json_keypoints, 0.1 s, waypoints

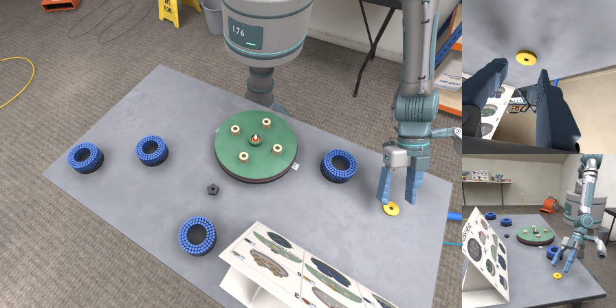R 434 685 51, 47 45 -76, -57 81 12, 54. Base. Camera 871 437 694, -41 -31 -86, -54 84 -5
{"arm": {"points": [377.1, 630.7, 141.7, 455.3, 654.4, 46.2, 412.7, 714.7, 55.2]}, "base": [0.0, 0.0, 0.000]}

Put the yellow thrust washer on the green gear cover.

{"arm": {"points": [384.5, 632.1, 132.0, 462.7, 655.4, 36.4, 420.2, 715.8, 45.4]}}
